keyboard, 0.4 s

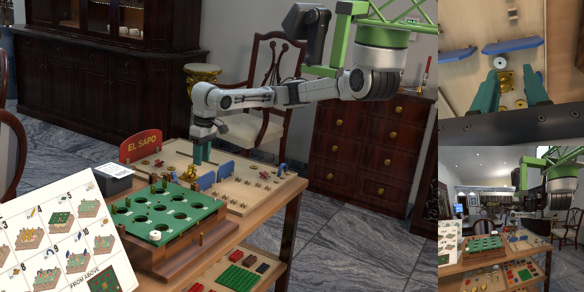R -12 608 1503, 0 100 -1, -53 0 -85, 37. Base. Camera 720, 3 35 94, 100 -8 0

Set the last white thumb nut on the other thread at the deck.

> d6 f54 w21
